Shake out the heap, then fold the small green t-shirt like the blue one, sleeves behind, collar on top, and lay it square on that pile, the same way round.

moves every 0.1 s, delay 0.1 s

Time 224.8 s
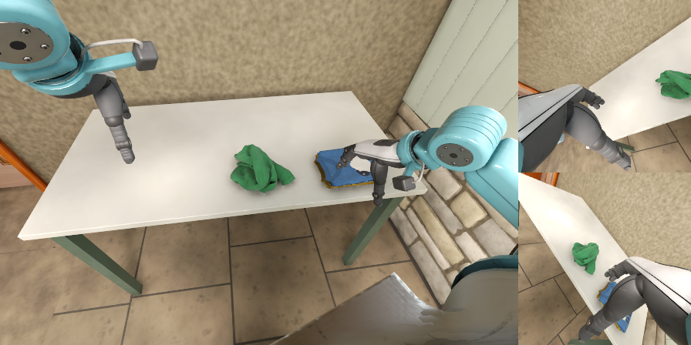C549 R556601334500600500458500591096t515488623i521606624m504606625e617581268 L446560326500600500542500409096t515512623i521394624m504394625e397526264 E475548

hold
B503500498
B512501493
B524501486
B536501479
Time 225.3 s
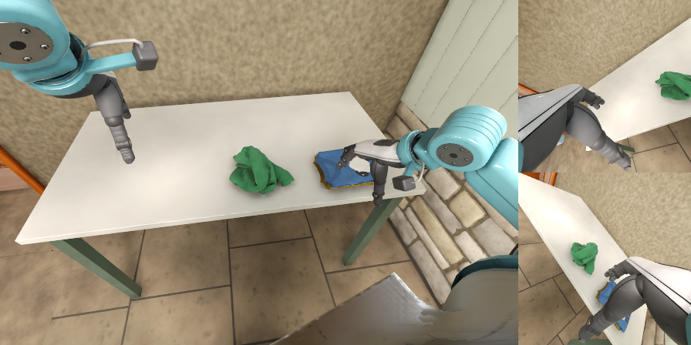C548 R556601335500600500458500591096t515488623i521606624m504606625e617581269 L446560326500600500542500409096t515512623i521394624m504394625e397526263 E475548

B546502473
B553502469
B559502466
B562502464
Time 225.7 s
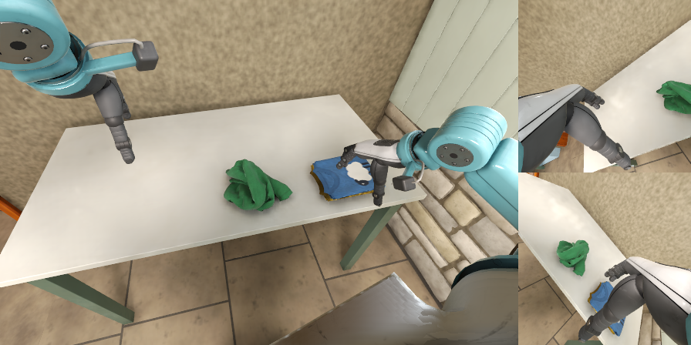C549 R556601335500600500458500591096t515488623i521606624m504606625e618581267 L446560326500600500542500409096t515512623i521394624m504394625e398526260 E475548

B563501463
B561501463
B557502466
B551502469
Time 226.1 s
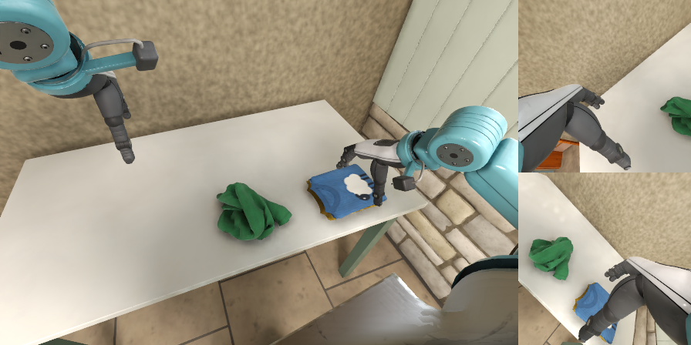C549 R556601334500600500458500591096t515488623i521606624m504606625e618581266 L446560326500600500542500409096t515512623i521394624m504394625e398526259 E475548

B544501474
B534501480
B523501486
B511501493
